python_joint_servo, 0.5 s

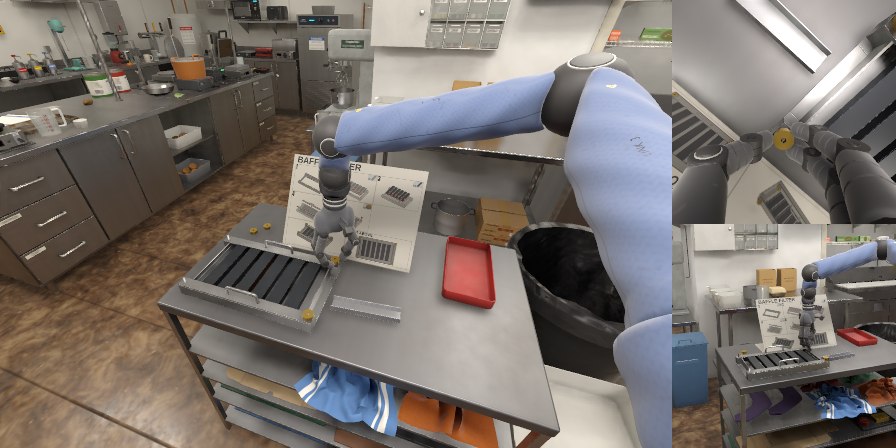R joints 106 29 -111 101 -74 11 58, 769 -110 63, -1 1 -100, -23 97 1, 19, tips 0 -25 177, 15 18 179, -15 14 178. Torso joints 652. Head -9 35. Camera 144 -18 634, 80 -12 -58, -15 -99 0
arm.servo_j([1.842, 0.500, -1.940, 1.770, -1.290, 0.190, 1.016])
arm.gripper.move(0.019)
arm.move_thumb(0.000, -0.025, 0.177)
arm.move_index(0.015, 0.018, 0.179)
arm.move_middle(-0.015, 0.014, 0.178)
torso.move(0.652)
head.move(-0.154, 0.617)

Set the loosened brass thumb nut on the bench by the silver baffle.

arm.servo_j([1.907, 0.476, -2.038, 1.783, -1.208, 0.228, 0.098])
arm.gripper.move(0.000)
arm.move_thumb(0.000, -0.013, 0.172)
arm.move_index(0.015, 0.007, 0.175)
arm.move_middle(-0.015, 0.005, 0.174)
